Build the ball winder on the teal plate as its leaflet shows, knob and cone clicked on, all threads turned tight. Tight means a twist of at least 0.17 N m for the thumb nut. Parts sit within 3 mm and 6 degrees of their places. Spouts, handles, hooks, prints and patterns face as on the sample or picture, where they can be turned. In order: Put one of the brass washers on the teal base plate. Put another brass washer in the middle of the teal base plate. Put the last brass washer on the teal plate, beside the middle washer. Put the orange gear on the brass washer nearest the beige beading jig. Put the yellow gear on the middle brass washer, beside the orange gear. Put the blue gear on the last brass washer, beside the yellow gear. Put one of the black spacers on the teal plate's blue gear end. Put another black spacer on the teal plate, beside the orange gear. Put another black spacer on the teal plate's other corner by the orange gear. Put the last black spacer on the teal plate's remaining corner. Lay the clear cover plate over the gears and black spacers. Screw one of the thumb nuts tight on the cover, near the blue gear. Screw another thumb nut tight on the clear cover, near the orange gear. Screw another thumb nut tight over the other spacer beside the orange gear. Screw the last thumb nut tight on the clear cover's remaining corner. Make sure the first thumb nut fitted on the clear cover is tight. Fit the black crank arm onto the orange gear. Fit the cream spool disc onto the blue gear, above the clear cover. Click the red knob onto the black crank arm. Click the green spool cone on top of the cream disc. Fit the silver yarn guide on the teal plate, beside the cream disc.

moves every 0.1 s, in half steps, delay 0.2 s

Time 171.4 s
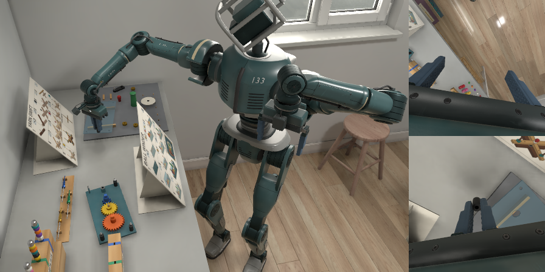C538 R382766592500600501414500551014e434680637 L556676461500600501585500447110e627644468

R506500392498496500500e465502430
R506500392500496500500
R506498392500496502500
R508500392500494500500
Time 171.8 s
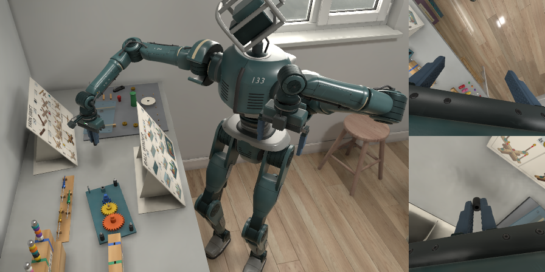C538 R383767570500600501412500548014e427681623 L556676461500600501585500447110e627644468

R506500392
R506500392500496500500
R506500392500496502500
R509502394500494502500
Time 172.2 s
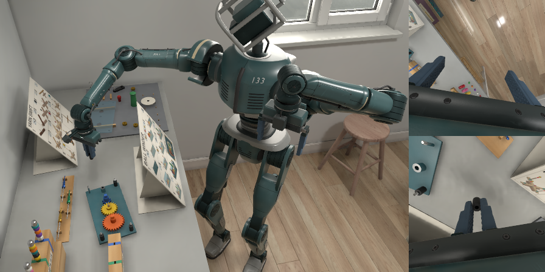C538 R384767547501600501411500545014e422682606 L556676461500600501585500447110e627644468

R507508400
R505512410498496500500
R502518433
R502522459
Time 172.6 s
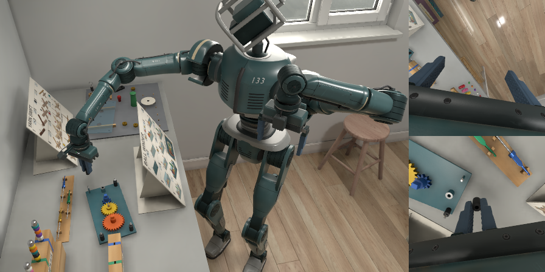C538 R385768525500600502409499542014e422685586 L556676461500600501585500447110e627644468

R502516484
hold
R500500500
hold
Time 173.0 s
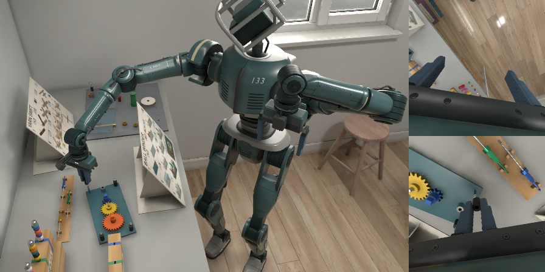C538 R385771518500600501409499541014e424688575 L556676461500600501585500447110e627644468

hold
R500504498
R501508496
R503510495502498500500
R502510498
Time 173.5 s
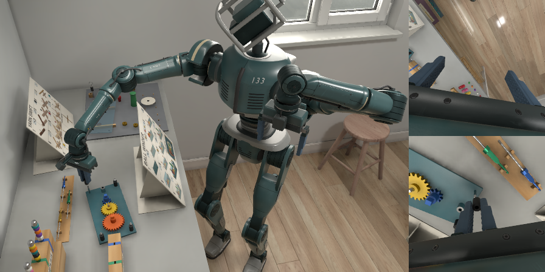C538 R385771517500600501409499541014e424689575 L556676461500600501585500447110e627644468

R502510498500500500500
R500512498
R500512500
R500512500
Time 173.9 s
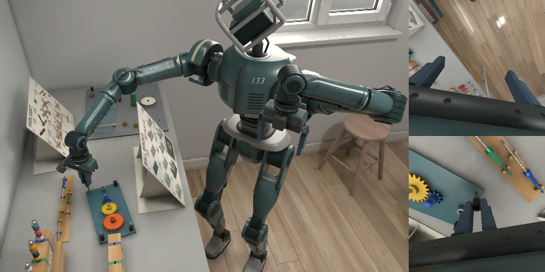C538 R386773517500600502409499541014e425690573 L556676461500600501585500447110e627644468

R500514500
R500516500
R500510500
R500510500
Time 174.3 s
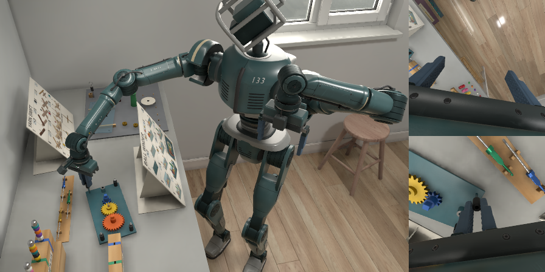C538 R386776517500600501409499541014e425691572 L556676461500600501585500447110e627644468

R500512500
R500516500
R498502500
hold
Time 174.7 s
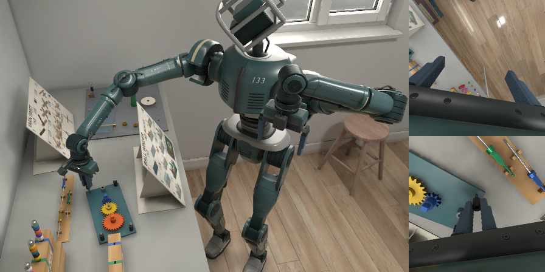C538 R386777517499600501409499541014e425692572 L556675461500600501585500447110e627644468

hold
hold
hold
hold
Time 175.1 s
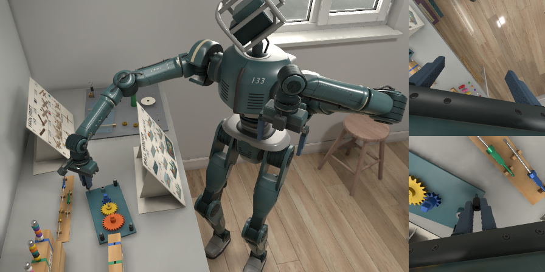C538 R386777517500600501409499541014e425692572 L556676461500600501585500447110e627644468

R500502500
R500500500
R500502500
R500508500
R500512500
R500516500
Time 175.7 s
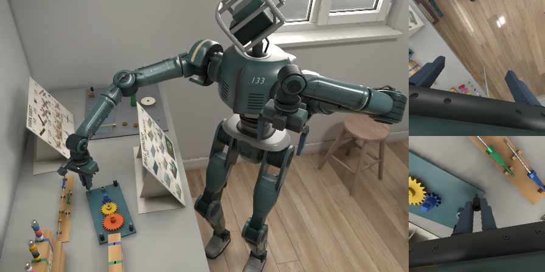C538 R386777517500600501409499541014e425692572 L556676461500600501585500447110e627644468

R500522500
R500502500
hold
hold
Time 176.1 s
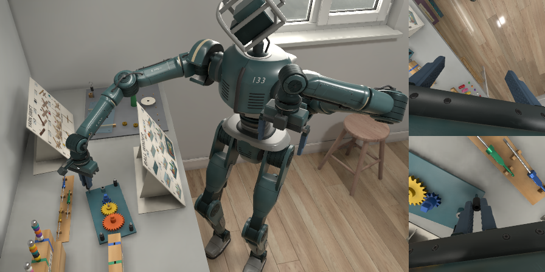C538 R386777517499600501409499541014e425692572 L556675461500600500585500447110e627644468

hold
hold
hold
hold
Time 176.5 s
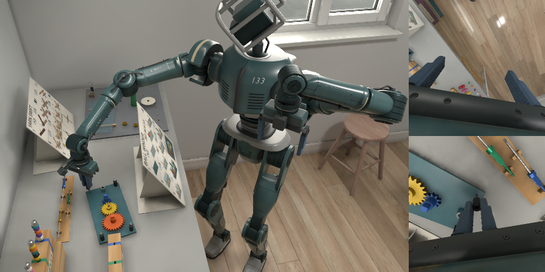C538 R386777517500600501409499541014e425692572 L556676461500600501585500447110e627644468

R500502502
R500504502
R500508502
R500510500
R500512500
R500512500
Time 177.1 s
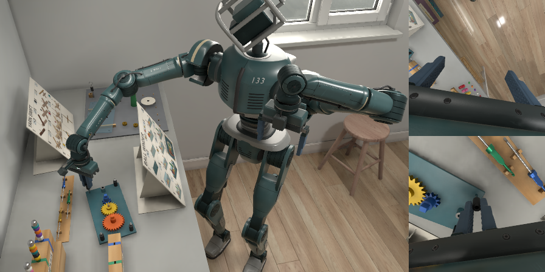C538 R386778517500600501409499541014e425692572 L556676461500600501585500447110e627644468

R500512500
R500512500
R500512500
R500512500
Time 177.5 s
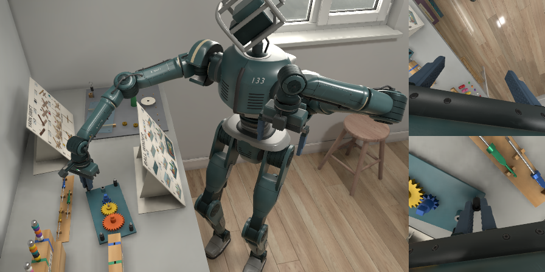C538 R386780517500600501409499541014e426694572 L556676461500600501585500447110e627644468

R500512500
R500512500
R500512500
R500508500
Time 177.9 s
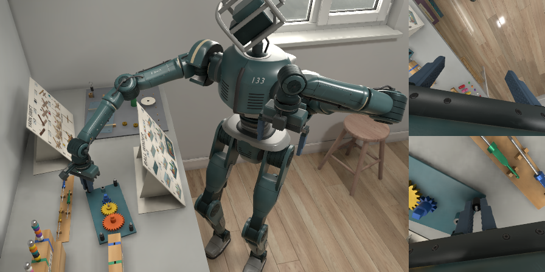C538 R386782517500600501409499541014e426695571 L556676461500600501585500447110e627644468

R500504500
R500502500
hold
hold
R500502500500500500510
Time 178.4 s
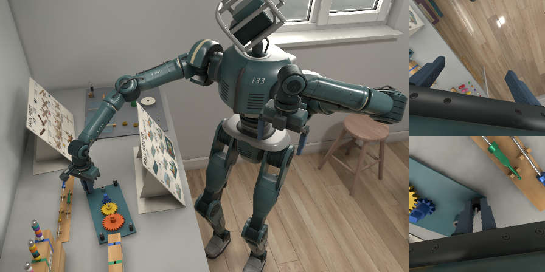C538 R386784517499600501409499541014e427696570 L556676461500600501585500447110e627644468

R500502500500500500509
hold
hold
R500484500
R500454500
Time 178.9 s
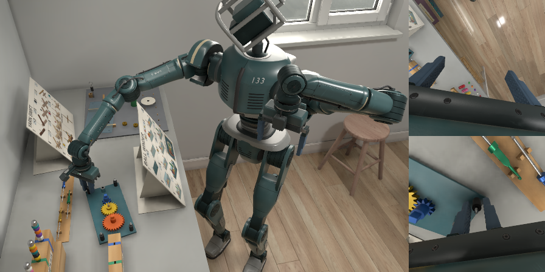C538 R386784517499600501409499541023e427696570 L556676461500600501585500447110e627644468

R500432500
R500430500
R500450500
R500476500
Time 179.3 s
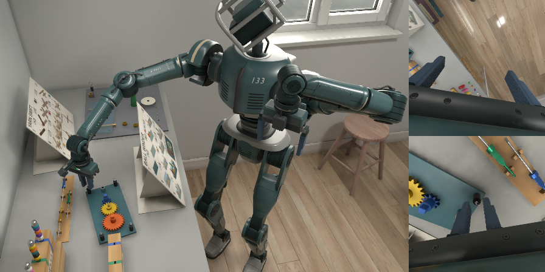C538 R386776517499600501409499541023e425692573 L556676461500600501585500447110e627644468

hold
R500500500
hold
hold
hold
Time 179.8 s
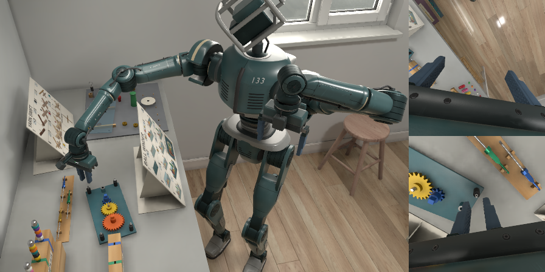C538 R386770517500600501409499541023e424688575 L556676461500600501585500447110e627644468

R502502500
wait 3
B498498500
B492491500
B484483500
